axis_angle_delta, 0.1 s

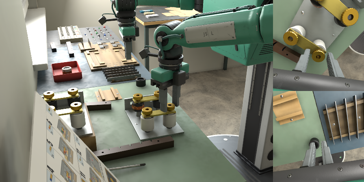R 496 -134 122, 0 1 -100, -19 -98 -1, 15. L 505 245 84, 0 0 -100, -94 -33 0, 41. Base. Camera 879 964 504, -32 -85 -42, -93 37 -3

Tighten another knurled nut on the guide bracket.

right position: 0.0 0.0 0.0
left position: 0.0 0.1 0.0; rotation: 0.00 0.00 1.00 29.4
base: 0.0 0.0 0.0
